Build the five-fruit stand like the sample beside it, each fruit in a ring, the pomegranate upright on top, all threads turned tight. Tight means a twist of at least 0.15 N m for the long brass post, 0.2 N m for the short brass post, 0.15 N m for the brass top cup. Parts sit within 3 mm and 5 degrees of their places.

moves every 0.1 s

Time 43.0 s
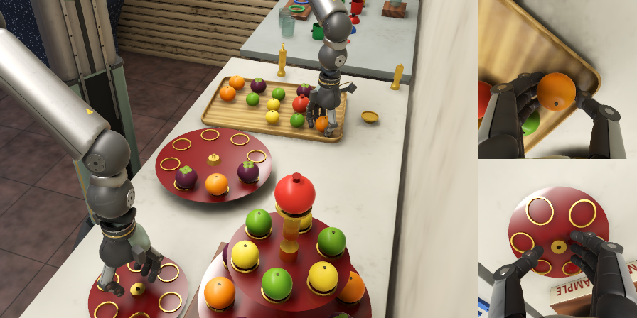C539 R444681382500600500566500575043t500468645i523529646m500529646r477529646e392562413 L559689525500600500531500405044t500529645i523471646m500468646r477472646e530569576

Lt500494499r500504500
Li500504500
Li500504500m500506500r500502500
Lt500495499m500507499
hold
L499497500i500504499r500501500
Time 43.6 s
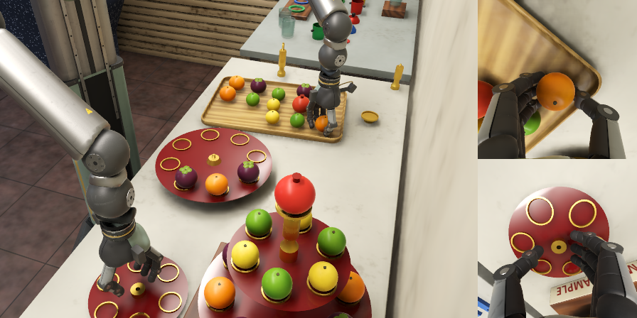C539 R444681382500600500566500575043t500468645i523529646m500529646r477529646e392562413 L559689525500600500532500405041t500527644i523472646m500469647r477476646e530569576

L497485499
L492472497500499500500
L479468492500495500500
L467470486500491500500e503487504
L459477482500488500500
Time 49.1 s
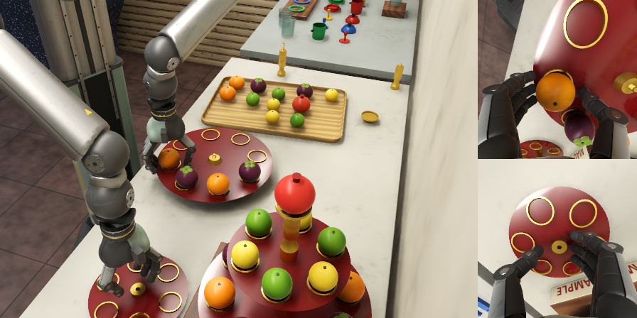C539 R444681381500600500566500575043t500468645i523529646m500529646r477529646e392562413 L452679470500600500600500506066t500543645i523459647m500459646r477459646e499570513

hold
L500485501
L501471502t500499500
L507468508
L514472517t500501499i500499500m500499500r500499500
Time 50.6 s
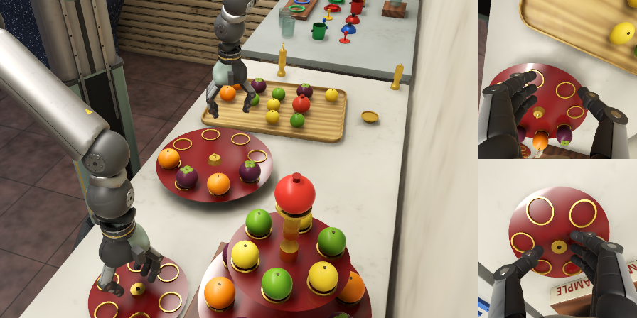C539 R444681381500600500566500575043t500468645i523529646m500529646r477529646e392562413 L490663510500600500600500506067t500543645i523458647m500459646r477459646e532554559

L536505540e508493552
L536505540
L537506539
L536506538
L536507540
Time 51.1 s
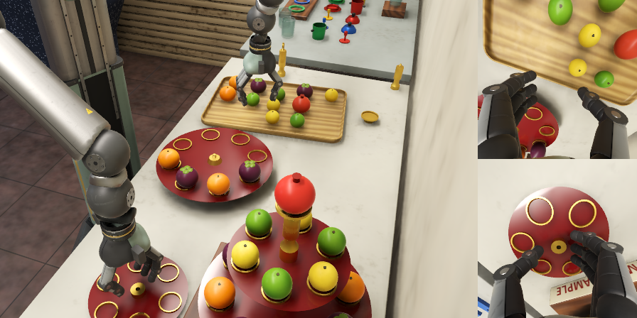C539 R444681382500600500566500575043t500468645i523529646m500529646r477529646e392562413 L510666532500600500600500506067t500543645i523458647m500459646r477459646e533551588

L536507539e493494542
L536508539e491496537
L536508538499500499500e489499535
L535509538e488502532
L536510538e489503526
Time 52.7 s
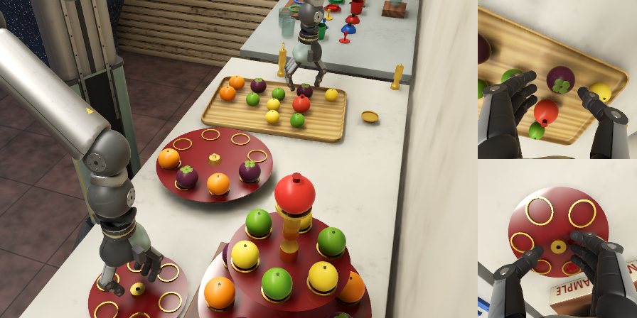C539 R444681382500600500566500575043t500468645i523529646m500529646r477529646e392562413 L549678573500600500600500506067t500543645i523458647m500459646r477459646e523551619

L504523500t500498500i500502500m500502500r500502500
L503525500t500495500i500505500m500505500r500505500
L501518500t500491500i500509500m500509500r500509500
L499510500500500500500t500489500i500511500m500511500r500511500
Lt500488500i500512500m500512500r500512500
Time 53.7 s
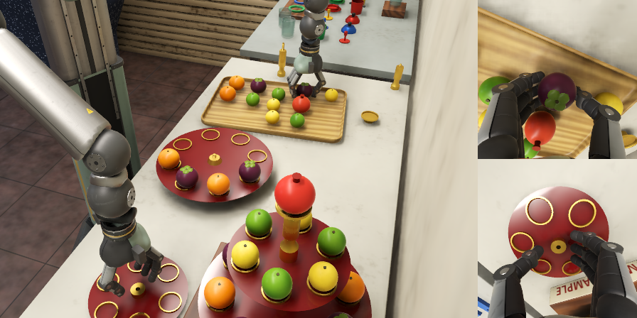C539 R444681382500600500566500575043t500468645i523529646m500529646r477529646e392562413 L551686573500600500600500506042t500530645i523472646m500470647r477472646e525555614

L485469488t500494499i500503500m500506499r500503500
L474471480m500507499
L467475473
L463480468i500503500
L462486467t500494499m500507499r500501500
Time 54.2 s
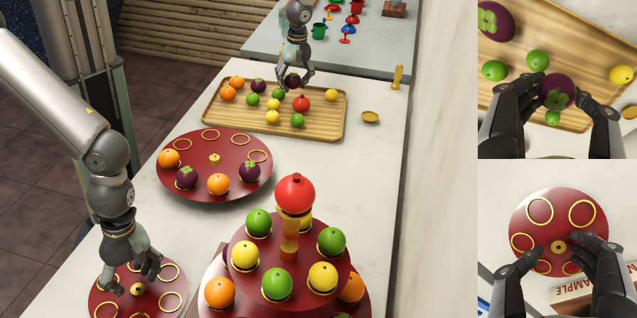C539 R444681382500600500566500575043t500468645i523529646m500529646r477529646e392562413 L539673563500600499600500506041t500529645i523472646m500471647r477475646e524551617

L460488467
L460489467
L460491468
L460492467
L460493466e511506455
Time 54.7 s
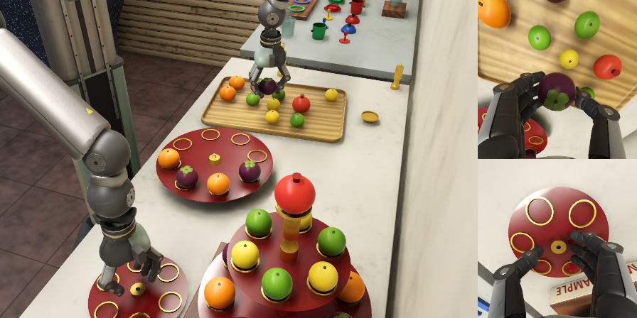C539 R444681382500600500566500575043t500468645i523529646m500529646r477529646e392562413 L516667543500600499600500506041t500529645i523473647m500471647r477476646e529554604

L461495466501500500500
L460495466
L459496467
L459496466
L459498467e497511444
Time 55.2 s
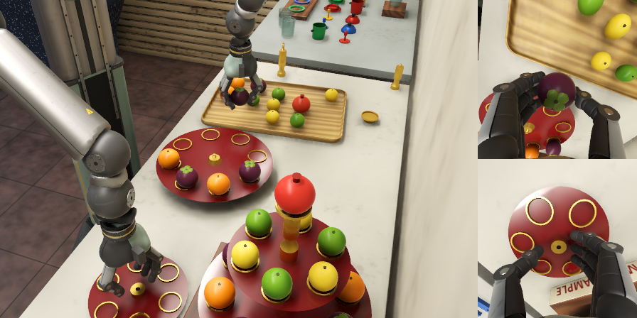C539 R444681382500600500566500575043t500468645i523529646m500529646r477529646e392562413 L495665524500600500600500506041t500529645i523473647m500471647r477476646e533559577

L460498467e493509443
L461499467e489509444
L460500466
L459501466
L460503467e477500444
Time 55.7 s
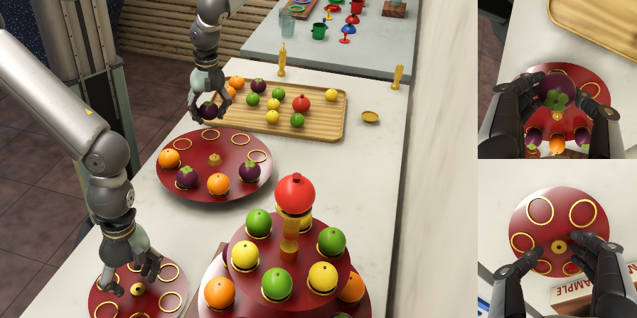C539 R444681381500600500566500575043t500468645i523529646m500529646r477529646e392562413 L475666507500600500600500506041t500529645i523473647m500471647r477476646e526565546

L462506469e475498448
L467507472
L475508480
L486507489
L494504497
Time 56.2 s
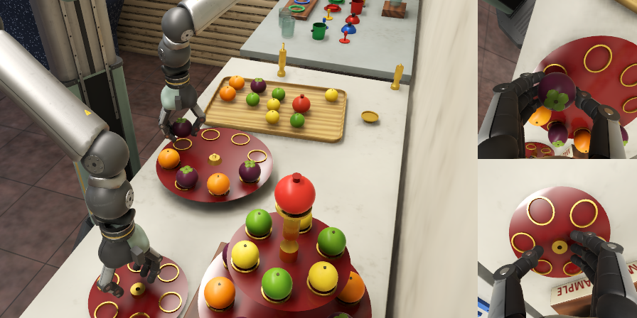C539 R443681381501600500566500575043t500468645i523529646m500529646r477529646e392562413 L458670491500600500600500506041t500529645i523473647m500471647r477476646e514568527

hold
Lt500495499i500504499
L500499501
hold
hold
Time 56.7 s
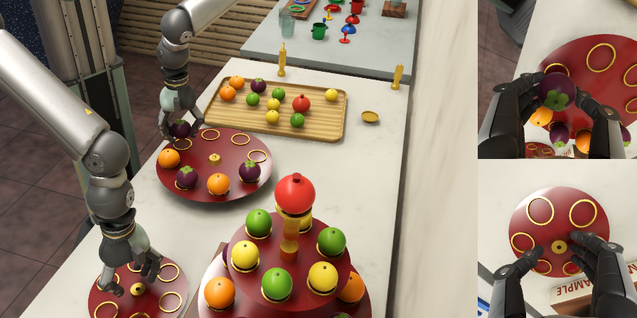C539 R444681381500600500566500575043t500468645i523529646m500529646r477529646e392562413 L457670491500600500600500506041t500529645i523473646m500471647r477476646e514568526

L501500502
hold
hold
L500499502
hold
hold
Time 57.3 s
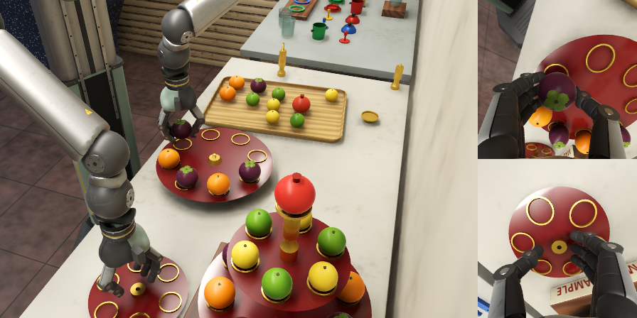C539 R444681381500600500566500575043t500468645i523529646m500529646r477529646e392562413 L458671492500600500600500506041t500529645i523473646m500471647r477476646e514568527

L498506504
L497513506
L498514505
L500511503t500496500i500502500m500506499
L500505502t500499500i500501500m500502500
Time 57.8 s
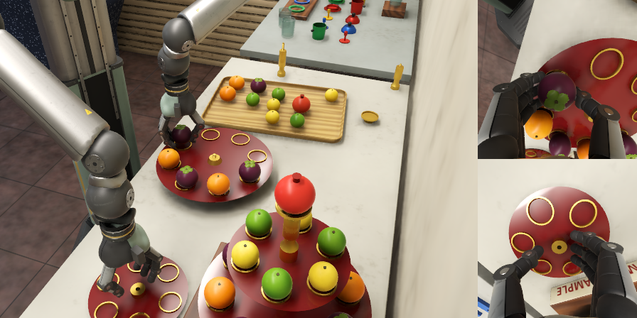C539 R444681381500600500566500575043t500468645i523529646m500529646r477529646e392562413 L457676493500600500600500506041t500529645i523473646m500471647r477476646e513572528

L499501502t500501500i500499500m500499500
Lr500499500
Li500499500m500499500r500498500
Lt500501500i500499500m500499500
Lt500503500i500497500m500497500r500496500
Lt500508499i500492499m500493499r500491500
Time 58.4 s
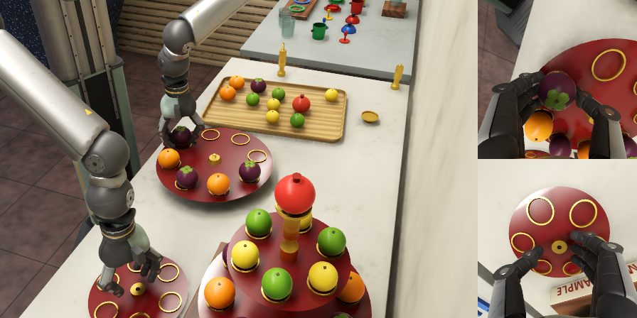C539 R444681381500600500566500575043t500468645i523529646m500529646r477529646e392562413 L457677493500600500600500506046t500531645i523471647m500468647r477474646e513572528

Lt500512499i500487499m500491499r500488500
Lt500512499m500492499r500488500
Lt500506500i500494500m500496500
hold
Li500501500
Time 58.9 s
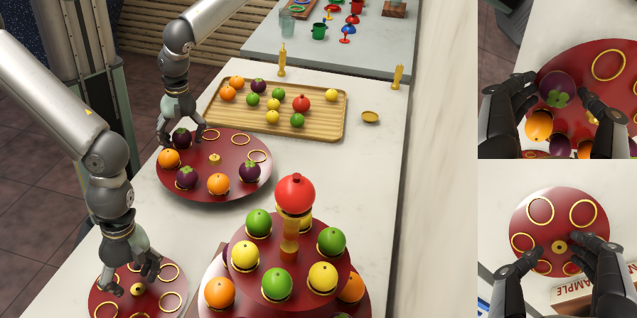C539 R444681381500600500566500575043t500468645i523529646m500529646r477529646e392562413 L457677493500600500600500506066t500543644i523459646m500460646r477460646e513572528

Lt500499500
Li500501500
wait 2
L501485503
L503471506t500501500i500498500m500499500r500498500
L510467517500498500500e516475510
L516471529500495500500e521467516
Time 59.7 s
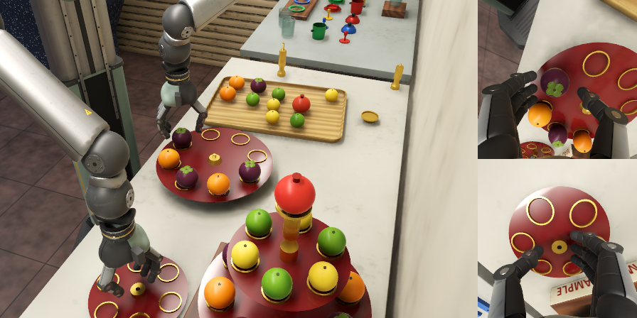C539 R444681381500600500566500575043t500468645i523529646m500529646r477529646e392562413 L458669495500600500600500506065t500542644i523459646m500459647r477459646e517566530

L523478539500493500500m500499500e525471528
L526486544500492500500e526484541
L528492548500490500500e526490551
L528497548501490500500
L527500546501490500500
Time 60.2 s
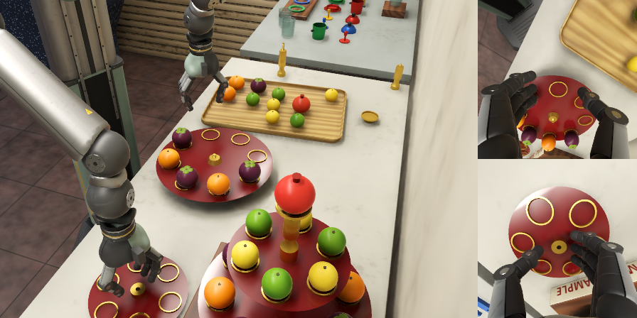C539 R444681381500600500566500575043t500468645i523529646m500529646r477529646e392562413 L473660519500600500597500524067t500543644i523458646m500459647r477458646e530556552

L527503546500489500500e514502571
L527505547500489500500e508501575
L527507547500489500500e500497573
L528509547500488500500e494494575
L527510545500489500500e488493572
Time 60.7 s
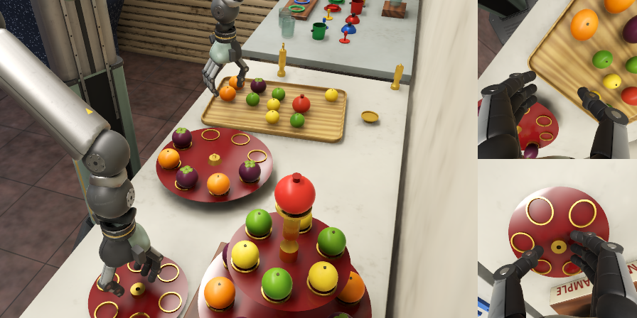C539 R444681382500600500566500575043t500468645i523529646m500529646r477529646e392562413 L488663545500600500590500544067t500543644i523458646m500459647r477458646e532555593

L526511544500490500500
L526512544500490500500
L526514545500490500500
L526516545500490500500
L524517542500492500500
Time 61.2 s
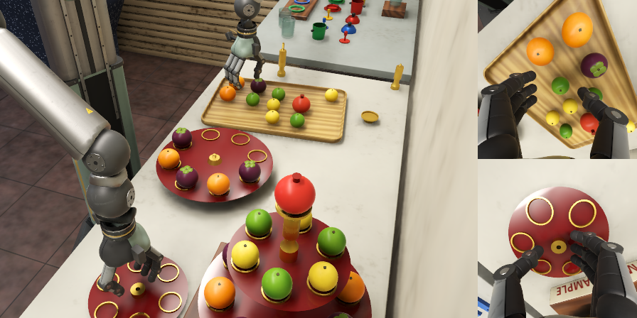C539 R444681382500600500566500575043t500468645i523529646m500529646r477529646e393562413 L502671569499600500580501560067t500543644i523458646m500459647r477458646e519551626

L522516537500494499500
L517512528500496499500
L510507517
L506504510
L503503507
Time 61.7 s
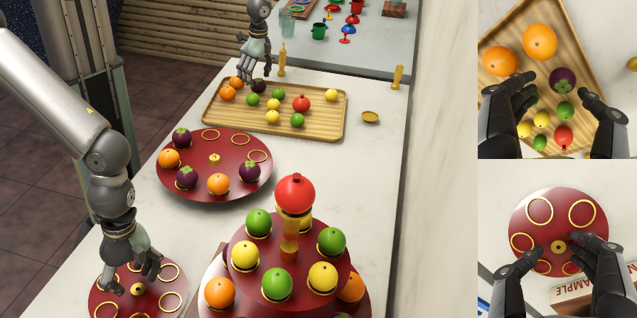C539 R444681382500600500566500575043t500468645i523529646m500529646r477529646e393562413 L511677583500600500576500565067t500543644i523458646m500459647r477458646e513549634

hold
L499500501
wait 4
L498499500
L498499499
hold
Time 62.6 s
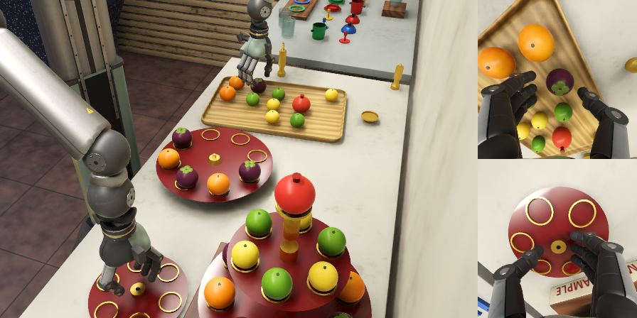C539 R444681382500600500566500575043t500468645i523529646m500529646r477529646e393562413 L511677583500600500576500565067t500543644i523458646m500459647r477458646e512549634

hold
hold
L501507501499499500500
L504515501
L504519501
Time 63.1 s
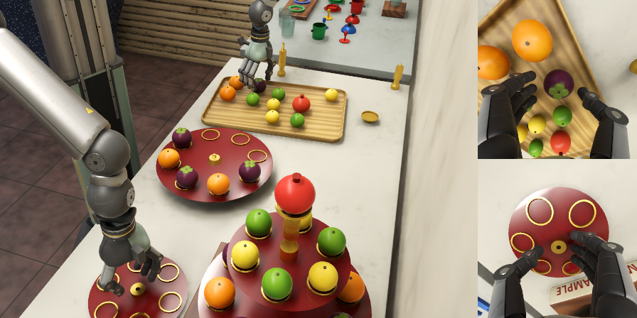C539 R444681382500600500566500575043t500468645i523529646m500529646r477529646e393562413 L512682583500600499576501566067t500543644i523458646m500459647r477458646e514550633

L502519500t500498500i500502500m500502500r500502500
L500515500t500494500i500505500m500505500r500505500
L499510500t500491500i500509500m500509500r500509500
L499504501t500489500i500511500m500511500r500511500
Lt500488500i500512500m500512500r500512500
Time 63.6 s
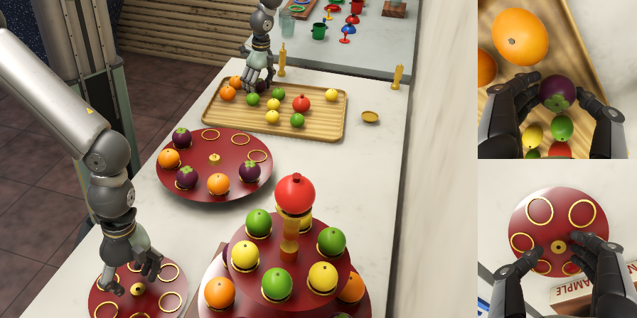C539 R444681382500600500566500575043t500468645i523529646m500529646r477529646e393562413 L513688584500600499576501565053t500536645i523465646m500466647r477466646e517553628

Lt500489500i500511500m500512500r500512500
Lt500500501i500499500m500501500r500499500
L499497499t500499499i500498500m500501499r500498500
L499485498t500496499i500498500m500503499r500497500
L498473494
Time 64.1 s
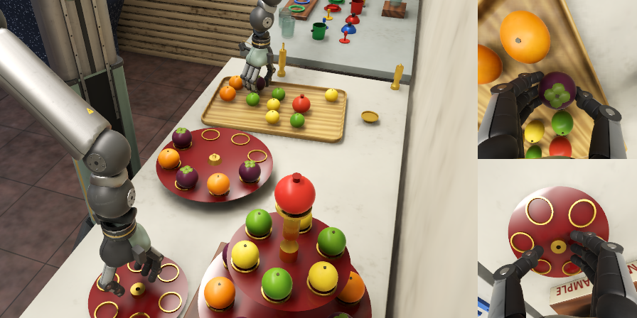C539 R444681382500600500566500575043t500468645i523529646m500529646r477529646e393562413 L513684583500600499576501566044t500531645i523470646m500470647r477471646e516552630

L495468482500501499500t500493499i500503500m500506499r500503500
L491470468500502499500t500494499i500504500
L490476455501504500500
L490484450501505500500t500494499m500507499r500502500
L490488447500505500500i500504499
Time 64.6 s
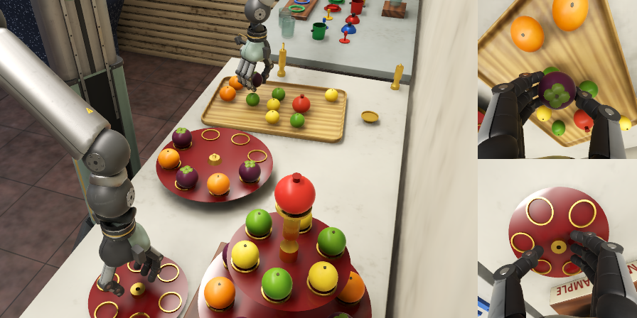C539 R444681382500600500566500575043t500468645i523529646m500529646r477529646e393562413 L509672562500600500579500561042t500530645i523471647m500470647r477474646e521552622

L489491447500505500500
L487493447500506500500
L487495447500506500500
L488496447500506500500
L489497447500505500500
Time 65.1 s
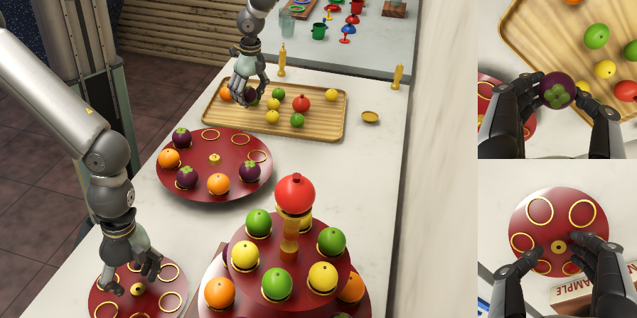C539 R444681382500600500566500575043t500468645i523529646m500529646r477529646e392562413 L503669533500600499586500552042t500530645i523472646m500470647r477474646e531559593

L489498447500505500500
L489499447500505500500
L489500449500505500500
L489500450500504500500
L491500460e493502458
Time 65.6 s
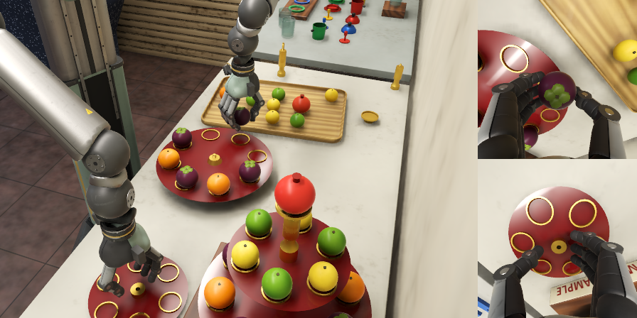C539 R444681381500600500566500575043t500468645i523529646m500529646r477529646e392562413 L498670504500600500589500545042t500530645i523472646m500470647r477474646e531563563

L494500473499501500500
L497499487
hold
hold
hold
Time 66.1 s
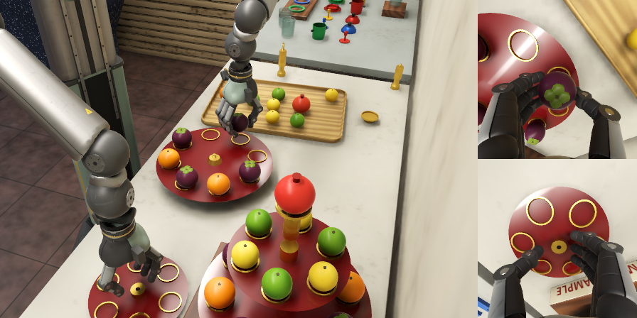C539 R444681382500600500566500575043t500468645i523529646m500529646r477529646e392562413 L497670499500600499590500544042t500530645i523472646m500470647r477474646e529563556

hold
hold
L500500501
L500500502
hold
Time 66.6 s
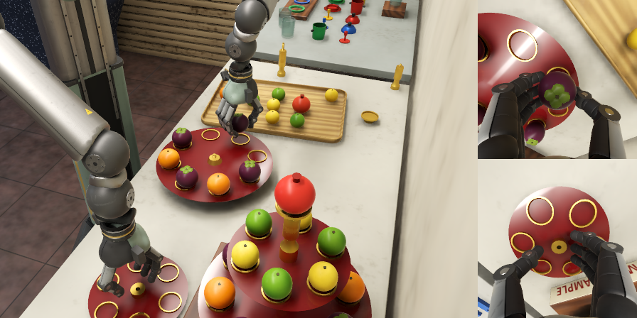C539 R444681381500600500566500575043t500468645i523529646m500529646r477529646e392562413 L497670499500600499590500544042t500530645i523472646m500470647r477474646e529563556

hold
L500499501
hold
L500504500
L502512500
L502516500
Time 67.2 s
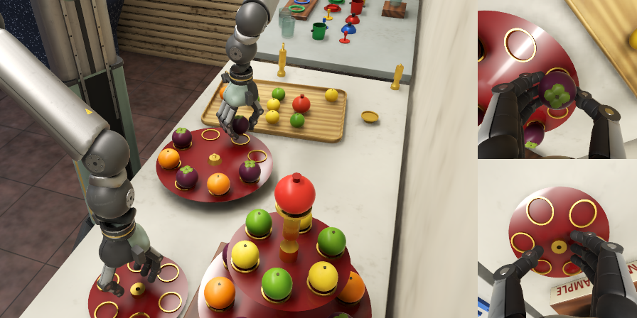C539 R444681381500600500566500575043t500468645i523529646m500529646r477529646e392562413 L497673499500600499590500544042t500530645i523472646m500470647r477474646e529565556

L501514501
L499509501t500497500i500502500m500503500
L500504501t500499500i500501500m500501500
Lt500501500i500499500m500499500r500499500
Li500499500
